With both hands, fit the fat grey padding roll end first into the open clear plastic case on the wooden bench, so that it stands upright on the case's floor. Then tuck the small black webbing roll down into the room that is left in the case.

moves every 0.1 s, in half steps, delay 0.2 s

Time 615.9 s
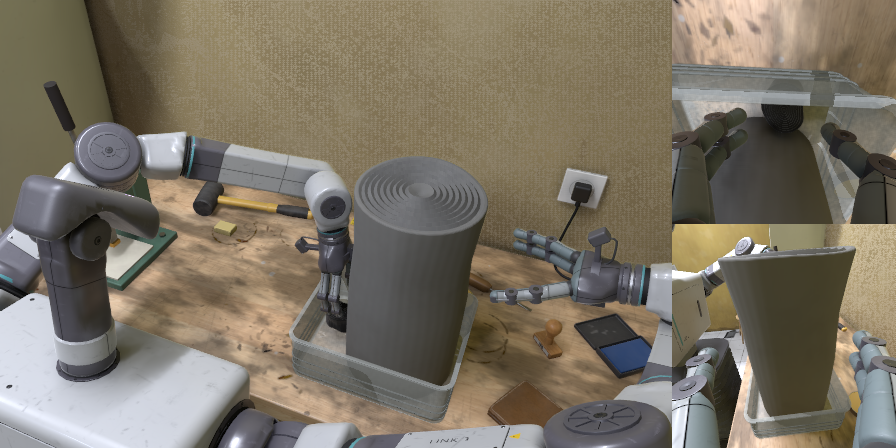C537 R570644412413520544545501589126t500425646i512575647m488574647e560614313 L506700457513599495538499592076t500547646i512454647m488454647e406620449

L460436514e470474498
L474458509498500501500e486484496
L487476505
hold
hold
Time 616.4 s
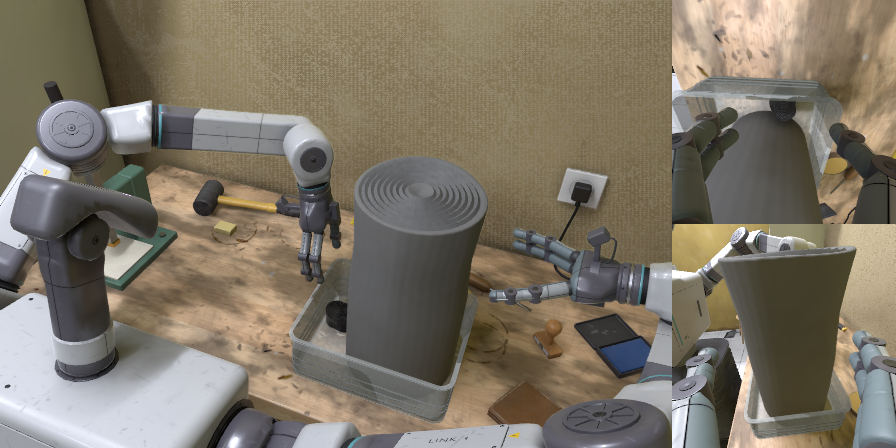C537 R570644412413521544545501589126t500425646i512575647m488574647e560614313 L498681460513599495538500592091t500554646i512447647m488446647e397611448

hold
hold
hold
hold
hold
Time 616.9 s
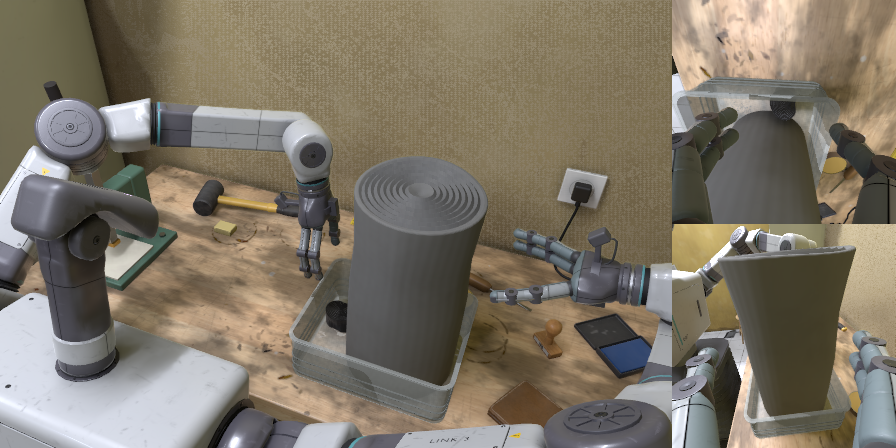C537 R570644412413520544545501589126t500425646i512575647m488574647e560614313 L497680461513599494538500592091t500555646i512447647m488446647e396611448

hold
hold
hold
hold
hold
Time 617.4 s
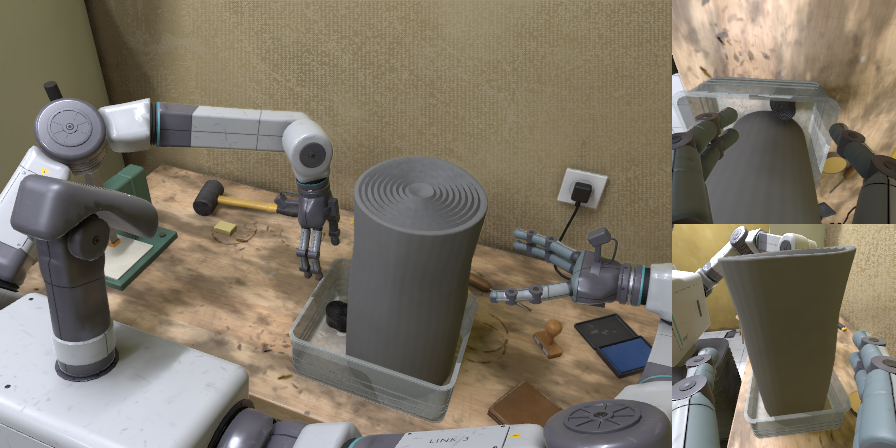C537 R570644412413520544545501589126t500425646i512575647m488574647e560614313 L497680461513599494538500592091t500555646i512447647m488446647e396611448

done
